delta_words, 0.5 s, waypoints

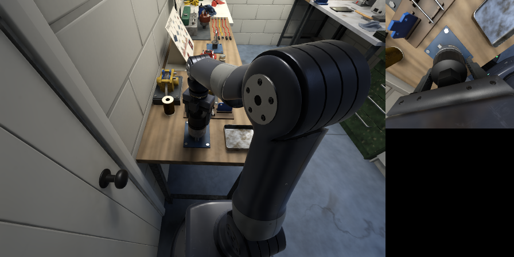R 22 478 438, 0 100 0, 87 0 -49, 80. Base. Camera 597, 0 78 62, 100 0 0

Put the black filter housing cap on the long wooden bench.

R right 0 cw 63 B500500500
